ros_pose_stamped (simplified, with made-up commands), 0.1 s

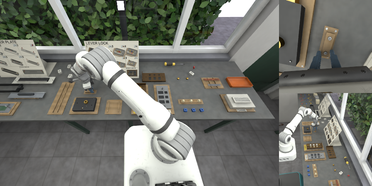R 505 493 32, 1 1 -100, 96 28 1, 25. Base. Camera -7 145 742, 54 -4 -84, -7 -100 0
pose: {position: {x: 0.5047, y: 0.4927, z: 0.0322}, orientation: {x: -0.601, y: -0.799, z: -0.007, w: 0.000}}
gripper: {position: 0.0246}
base: {forward: 0.0000, left: 0.0000, turn_left: 0.000}

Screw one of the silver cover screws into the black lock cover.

pose: {position: {x: 0.5050, y: 0.4928, z: 0.0300}, orientation: {x: -0.601, y: -0.799, z: -0.007, w: 0.000}}
gripper: {position: 0.0000}
